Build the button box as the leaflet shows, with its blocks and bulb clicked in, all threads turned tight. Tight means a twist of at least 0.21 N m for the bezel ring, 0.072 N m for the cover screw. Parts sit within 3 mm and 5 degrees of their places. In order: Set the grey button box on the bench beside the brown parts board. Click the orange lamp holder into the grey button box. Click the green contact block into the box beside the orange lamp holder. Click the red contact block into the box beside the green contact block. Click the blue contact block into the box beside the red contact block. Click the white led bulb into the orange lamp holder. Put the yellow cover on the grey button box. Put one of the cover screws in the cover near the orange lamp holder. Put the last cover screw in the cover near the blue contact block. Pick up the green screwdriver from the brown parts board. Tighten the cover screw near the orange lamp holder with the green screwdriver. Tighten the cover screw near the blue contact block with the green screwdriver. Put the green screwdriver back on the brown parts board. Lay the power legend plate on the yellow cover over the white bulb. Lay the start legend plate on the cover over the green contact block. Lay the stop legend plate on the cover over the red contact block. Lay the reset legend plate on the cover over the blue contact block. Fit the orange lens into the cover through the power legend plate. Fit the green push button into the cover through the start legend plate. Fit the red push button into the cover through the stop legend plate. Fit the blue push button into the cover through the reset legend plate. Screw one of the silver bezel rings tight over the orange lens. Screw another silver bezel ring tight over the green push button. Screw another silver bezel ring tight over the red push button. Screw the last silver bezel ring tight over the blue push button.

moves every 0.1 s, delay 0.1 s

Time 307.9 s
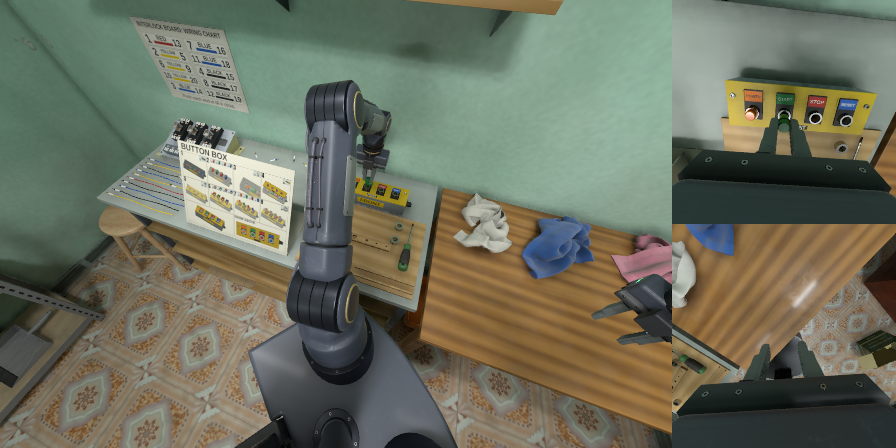C555 R633626274500600500544500410039e597547207 L529661410500600500594500466016e499560351 E560555

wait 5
L500499498
L500500498
L500502498
L499503498
L499504498
L499505498
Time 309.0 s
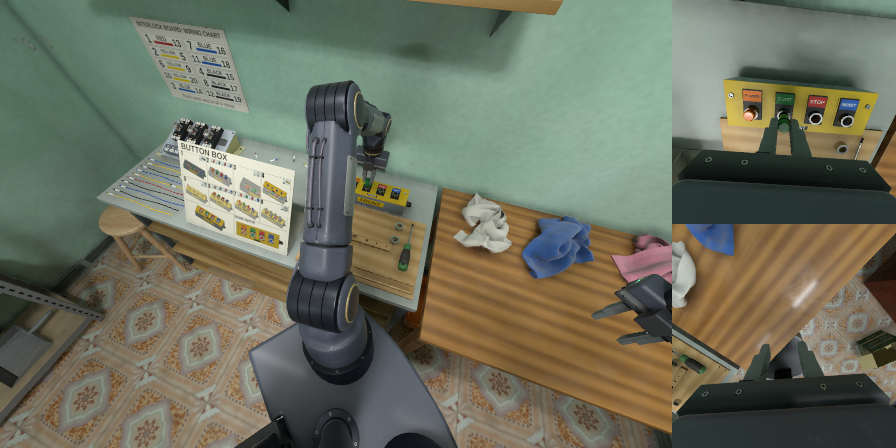C555 R633626274500600500544500410039e597547207 L529662409500600500594500466016e499560351 E560555

L500505499
L500504499
L500504499
L499505499
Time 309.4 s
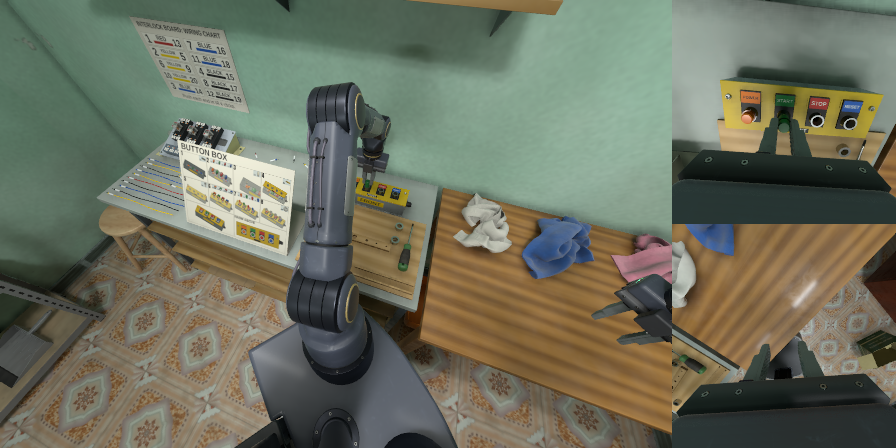C555 R633626274500600500544500410039e597547207 L529664409500600500594500466016e499561352 E560555

L499505499
L500504499
L500504498
L500504498
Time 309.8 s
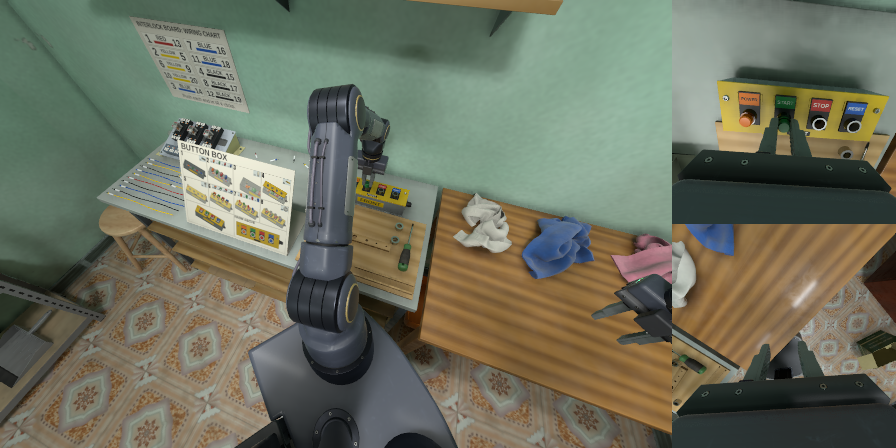C555 R633626274500600500544500410039e597547207 L529667409500600500594500466016e500562352 E560555

L500503499
L500501499
hold
hold
hold
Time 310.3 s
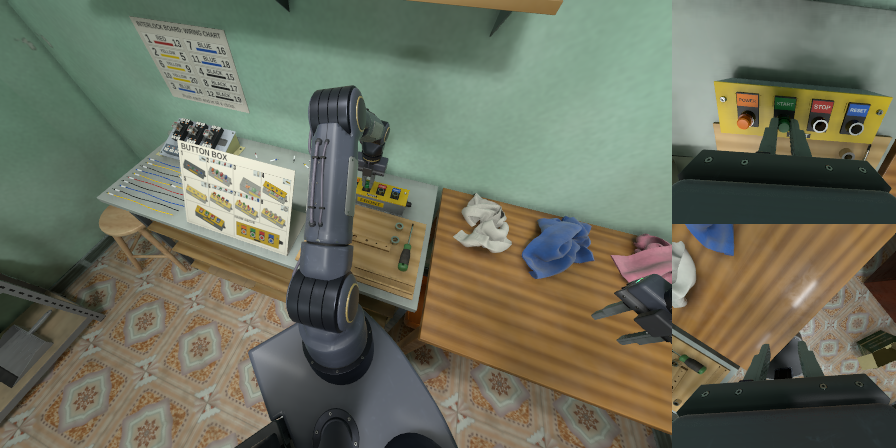C555 R633626274500600500544500410039e597547207 L529668409500600500594500466016e500563353 E560555

hold
hold
hold
L500498498500500500512
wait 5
